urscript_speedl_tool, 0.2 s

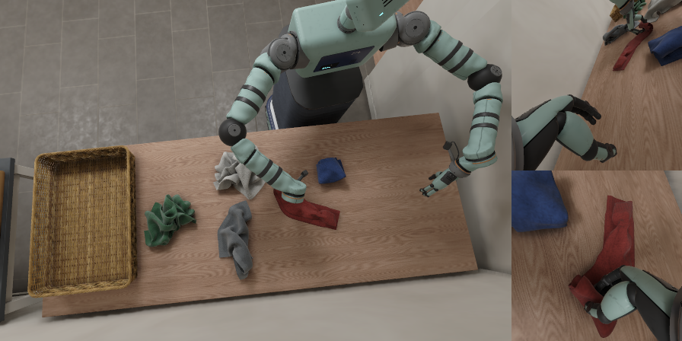R 109 1144 155, -35 77 54, 42 64 -64, 8, tips 14 30 103, 18 50 104, 3 52 104. L 628 1036 152, 0 100 0, 61 0 79, 46, tips 13 -10 105, 18 -69 106, 3 -69 106. Base. Camera 1186, -1 98 20, 100 1 0

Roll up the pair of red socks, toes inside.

speedl(in_tool([0.002, 0.009, -0.003, 0.53, -0.06, -0.05]), a=5) # right
rq_move(255) # right
set_thumb([0.000, 0.000, 0.000]) # right
set_index([0.000, 0.000, 0.000]) # right
set_middle([0.000, 0.000, 0.000]) # right
speedl(in_tool([0.000, 0.000, 0.000, 0.00, 0.00, 0.00]), a=5) # left
rq_move(110) # left
set_thumb([0.000, 0.000, 0.000]) # left
set_index([0.000, 0.000, 0.000]) # left
set_middle([0.000, 0.000, 0.000]) # left
set_base([0.000, 0.000, 0.00])
